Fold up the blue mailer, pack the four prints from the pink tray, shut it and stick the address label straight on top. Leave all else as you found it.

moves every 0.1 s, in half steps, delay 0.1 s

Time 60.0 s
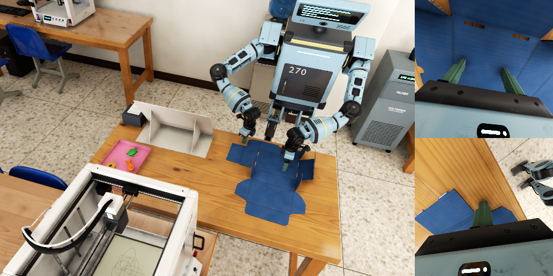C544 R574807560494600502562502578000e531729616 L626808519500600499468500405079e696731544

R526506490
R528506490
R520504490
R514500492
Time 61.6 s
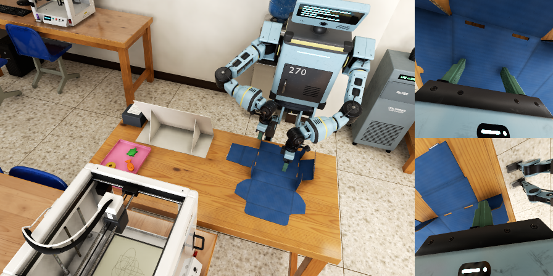C544 R595792554497600501544500590000e537727603 L626808519500600500468500405080e696731543

R551532481499482496500
R542544486499484496500
R528554490499490498500
R515550494500496500500
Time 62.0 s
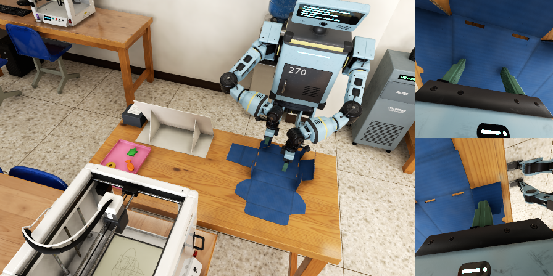C544 R605799551499600500532500595000e544731597 L626808519500600500468500405080e696731543

R496492499
R476432503500502500500
R444416501500512500500
R419438500501520502500
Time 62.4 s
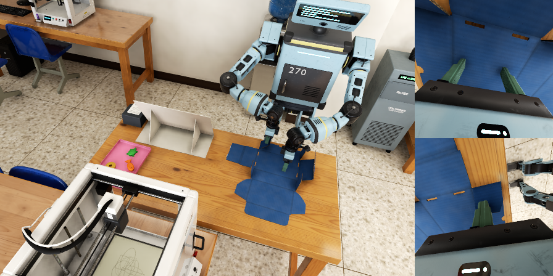C544 R601792551499600500535501594000e541729599 L626808519500600500468500405080e696731543

R399464495501526504500
R388484488501526504500e456468542
R385498483501520504500
R388504478501516502500
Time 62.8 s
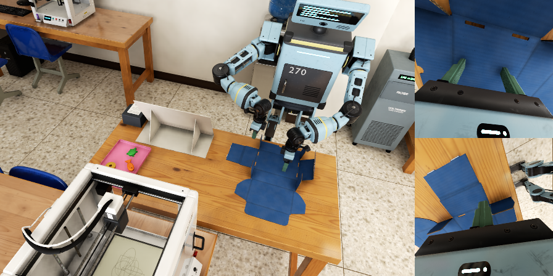C544 R578787549496600500550502586000e532722608 L626808519500600499468500405080e696731543

R387508476501514502500
R387510474501512502500
R389514475501514504500
R398526479501514502500
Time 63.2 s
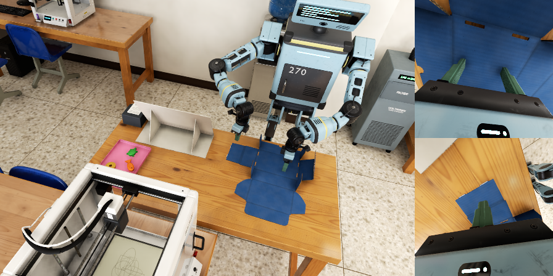C544 R557788545495600501558502582000e528720612 L626808519500600499468500405080e696731543

R431560484501508502500
R467586493e516528489
R491566498
R497526497
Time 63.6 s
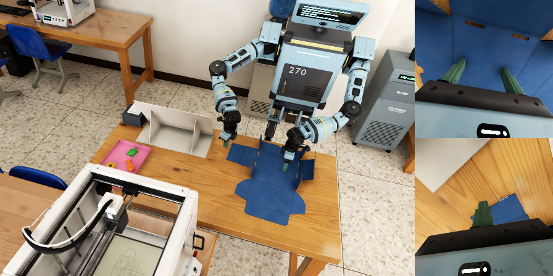C544 R545801542495600502562502579000e529723612 L626808519500600499468500405080e696731543

hold
hold
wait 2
R500502500
hold
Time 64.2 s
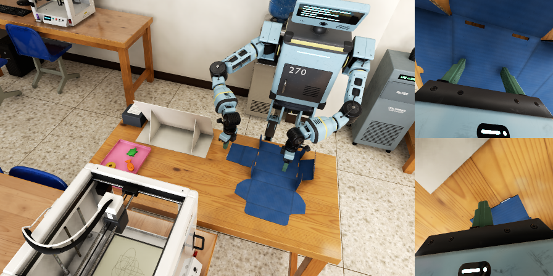C544 R545802542494600501562502579000e530724612 L626808519500600500468500405080e696731543

R500504500
hold
R499502498
hold
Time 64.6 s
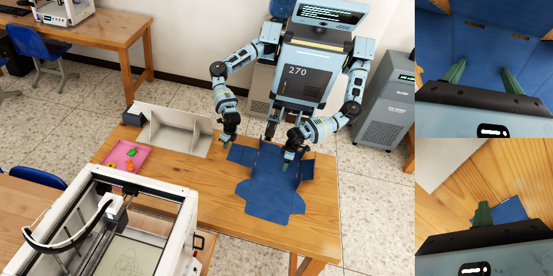C544 R545802542494600501562502579000e530724612 L626808519500600500468500405080e696731543

R499508496
R501520498
R502528499
R499528498
R503520497
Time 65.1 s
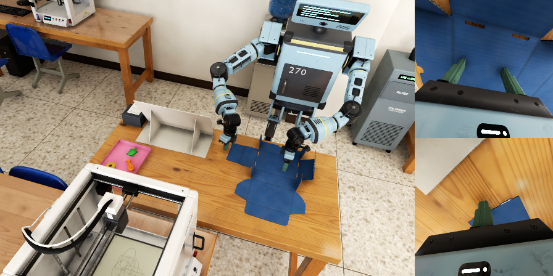C544 R546806542494600501562502579000e531726612 L626808519500600500468500405080e696731543

R513510494
R523506492
R530504489
R524502489
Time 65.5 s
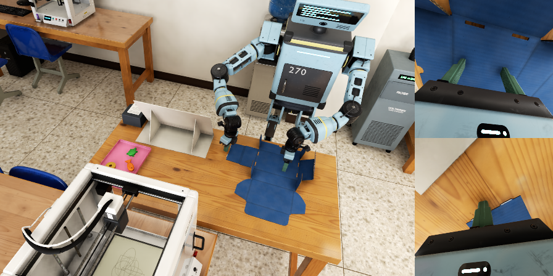C544 R548807541494600502562503579000e533727610 L626808519500600499468500405080e696731543

R515500494
R513494494
R513484494
R516472491
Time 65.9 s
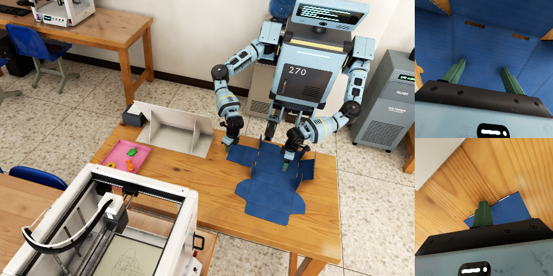C544 R549807541493600502562503579000e533727610 L626808519500600499468500405080e696731543

R520464490
R528460488
R537456485498498494500
R552458479498496492500
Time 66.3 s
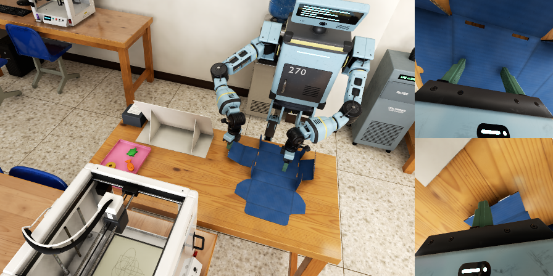C544 R551799540493600502562503579000e531723609 L626808519500600499468500405080e696731543

R568462475498492492500e509488474
R577476472498490492500e518494468
R579494471498490492500
R573510473498488494500
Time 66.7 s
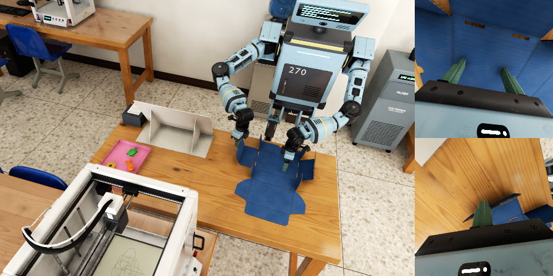C544 R564791536496600501557502582000e535722603 L626808519500600500468500405080e696731543

R566528475499488496500
R557546480499488496500
R541560484499488498500
R513540494
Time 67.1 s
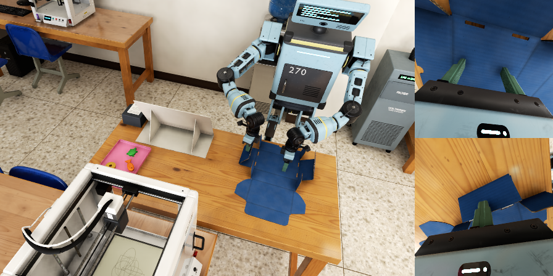C544 R578798531499600499550501587000e543728597 L626808519500600500468500405080e696731543

R477492507500504500500
R444464516
R427474521500500500500
R431506522502494499500
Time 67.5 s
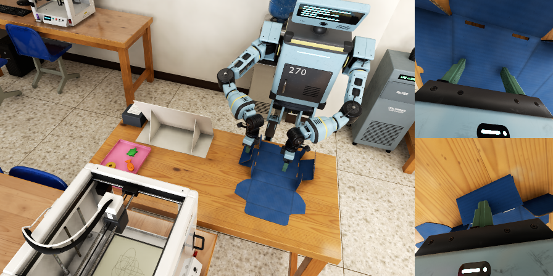C544 R572796533499600499550501586000e537725602 L626808519500600499468500405080e696731543

R449540517e483502521
R467550509502498499500
R486528502500498500500
R497504497
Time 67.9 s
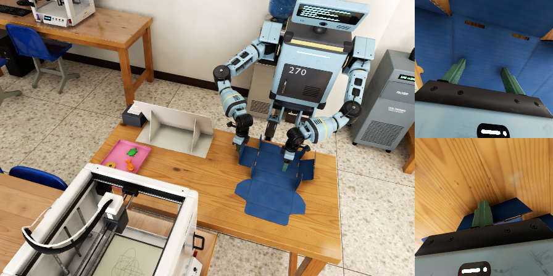C544 R562803537499600500548500588000e535726605 L626808519500600499468500405080e696731543

hold
hold
R499516498
R499530498
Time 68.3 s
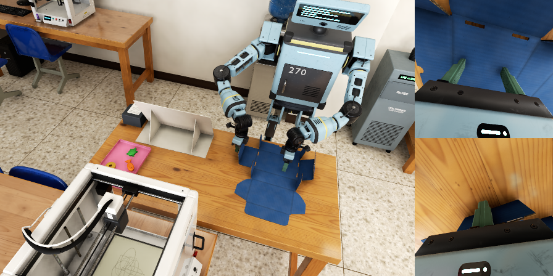C544 R562803536499600499547501588000e535727605 L626808519500600499468500405080e696731543

R498532501
R499524498
R509514493
R522508490
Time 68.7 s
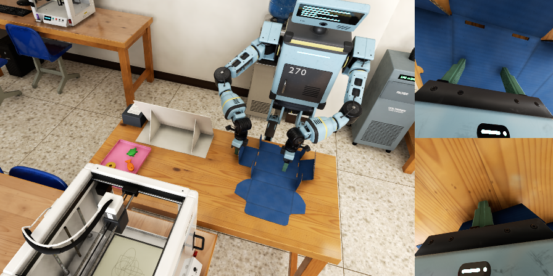C544 R562807537499600500547501588000e536729605 L626808519500600499468500405080e696731543

R534508486
R534506488
R524504491
R515502494
